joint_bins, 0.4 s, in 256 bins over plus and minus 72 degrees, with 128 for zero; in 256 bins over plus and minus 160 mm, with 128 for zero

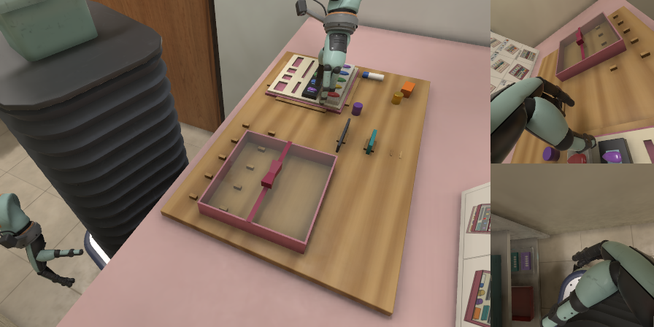R joints -28 13 -19 65 -143 1 -79, 135 -235 552, 67 57 -47, -5 -60 -80, 81, tips 13 -10 103, 18 89 104, 3 90 105. L joints 31 82 -57 101 121 -37 -32, 396 334 873, -10 -9 -99, -66 75 0, 34, tips 13 -8 105, 13 -72 106, 6 -37 62. Torso joints 313. Base. Camera 661 -176 1255, -47 48 -74, 74 68 -2

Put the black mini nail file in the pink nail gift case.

128 128 128 128 128 128 128 255 128 128 128 128 128 128 128 128 128 138 129 115 135 80 144 186 32 128 119 128 128 140 128 128 128 128 128 128 128 128
